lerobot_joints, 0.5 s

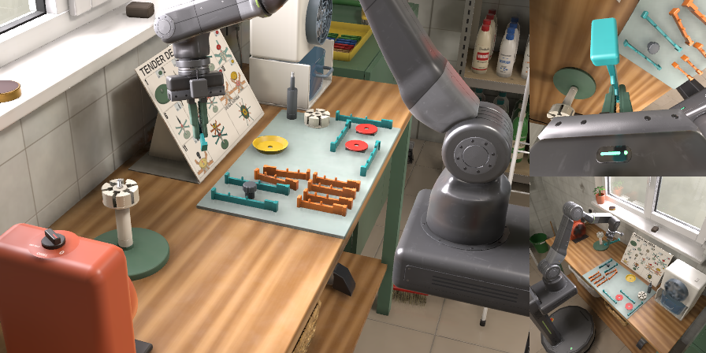R joints -2 46 65 12 78 51, 614 6 193, -17 20 -97, -79 -62 1, 5. Torso joints 537. Base. Camera 2 1255 859, 31 -82 -49, -94 -35 1
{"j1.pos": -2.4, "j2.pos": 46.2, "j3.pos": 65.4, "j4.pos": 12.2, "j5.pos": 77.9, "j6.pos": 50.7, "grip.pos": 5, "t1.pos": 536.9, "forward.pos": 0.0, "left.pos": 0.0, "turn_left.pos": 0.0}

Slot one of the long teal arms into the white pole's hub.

{"j1.pos": -4.1, "j2.pos": 54.3, "j3.pos": 52.1, "j4.pos": 31.7, "j5.pos": 84.5, "j6.pos": 67.2, "grip.pos": 0, "t1.pos": 536.9, "forward.pos": 0.0, "left.pos": -0.1, "turn_left.pos": 0.0}
